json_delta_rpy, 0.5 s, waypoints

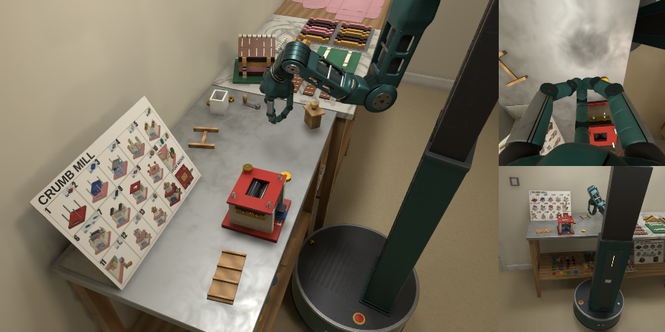R 365 126 1015, 0 0 -100, -89 46 0, 0, tips 0 -8 153, 7 4 153, -6 4 154. Base. Camera -43 968 1700, 37 -62 -69, -86 -51 0

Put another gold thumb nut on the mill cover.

{"arm": {"position": {"x": -0.3, "y": -1.3, "z": -0.1}, "thumb": {"thumb_x": 0.0, "thumb_y": 4.2, "thumb_z": -1.9}, "index": {"index_x": -5.3, "index_y": -3.2, "index_z": -3.2}, "middle": {"middle_x": 5.0, "middle_y": -3.0, "middle_z": -4.0}}, "base": {"forward": 0.0, "left": 0.0, "turn_left": -14.0}}
